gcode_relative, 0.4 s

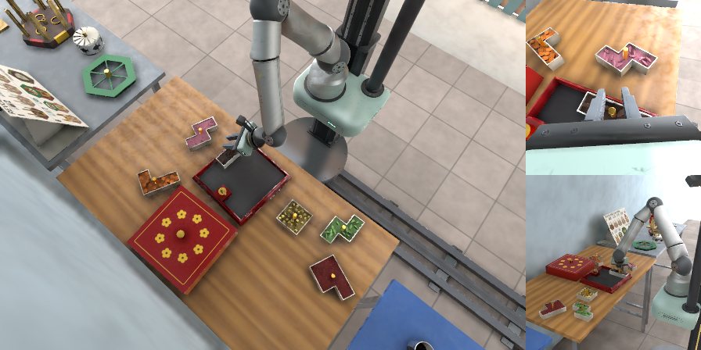R 476 -112 85, 29 -71 -65, -93 -37 -1, 26. Base. Camera 835 353 1141, -30 -25 -92, -65 76 0

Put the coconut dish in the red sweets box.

G91 G1 X6.5 Y-82.1 Z6.7 A1.7 B0.8 C6.6 S35.8
